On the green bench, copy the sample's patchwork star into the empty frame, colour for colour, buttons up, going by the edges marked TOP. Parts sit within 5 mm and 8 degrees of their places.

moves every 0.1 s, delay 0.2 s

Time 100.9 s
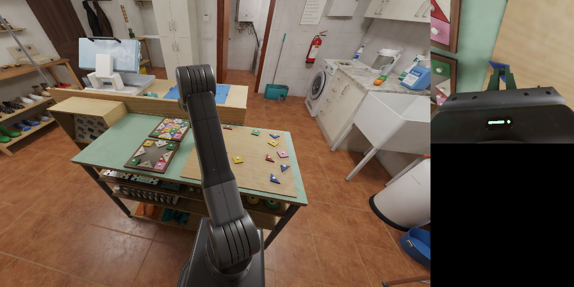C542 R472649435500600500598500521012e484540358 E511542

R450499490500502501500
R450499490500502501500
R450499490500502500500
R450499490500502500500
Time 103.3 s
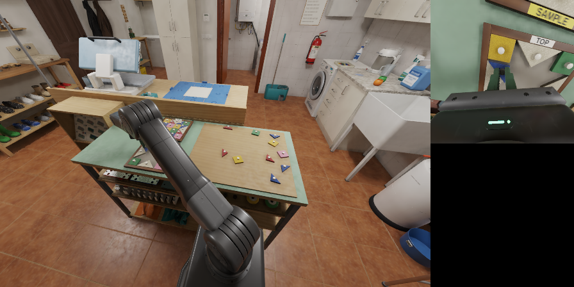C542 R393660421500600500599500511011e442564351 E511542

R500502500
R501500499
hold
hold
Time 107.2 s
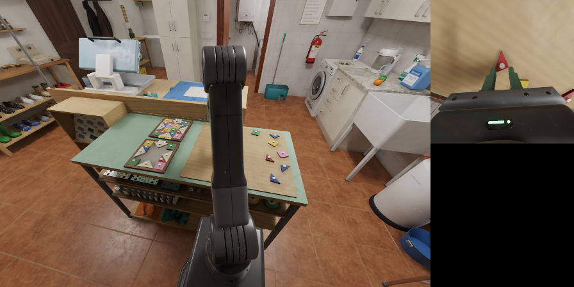C542 R512653409500600500592500539027e503527346 E511542

R500503499
R500507500
R500511500
R499513500
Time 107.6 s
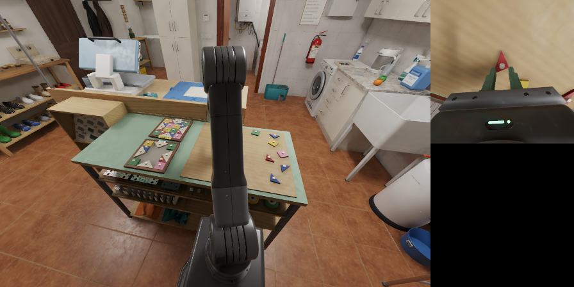C542 R512654410500600500592500539027e503528347 E511542

R499512499
R500509499
R501505499
hold
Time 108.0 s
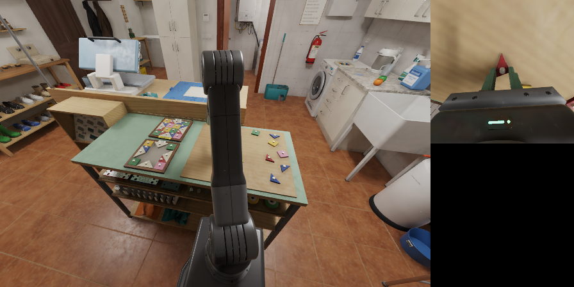C542 R512660410500600500592500539027e502531351 E511542

hold
hold
R500499499500500500472
hold
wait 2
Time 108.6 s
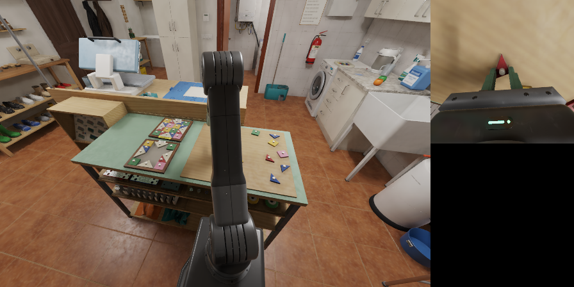C542 R512661410500600500592500539027e502531351 E511542

hold
hold
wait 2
R499486499
R494474499500501500500
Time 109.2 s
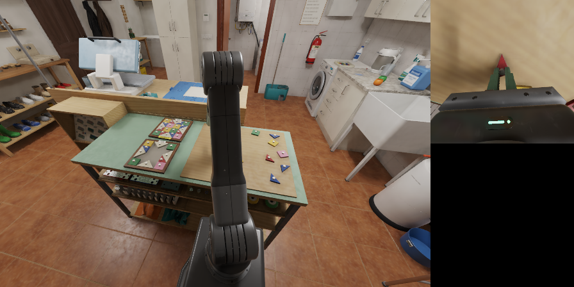C542 R512661410500600500592500539011e502531351 E511542

R478471497500504500500
R462475496500507500500
R452484497500509500500
R447494496500512501500
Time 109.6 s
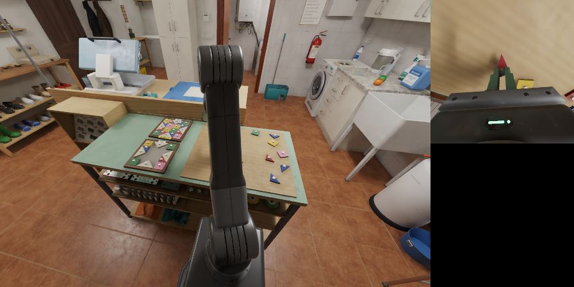C542 R505651409500600500594500535011e500527345 E511542

R445499496500513501500
R445499496500513501500
R446499496500513501500
R446499495500513500500
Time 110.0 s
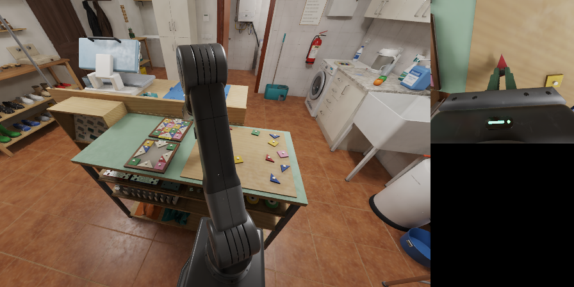C542 R482648408500600500598500518011e491526341 E511542

R446500495500513500500
R445499496500513501500
R446499496500513501500
R446499495500513501500
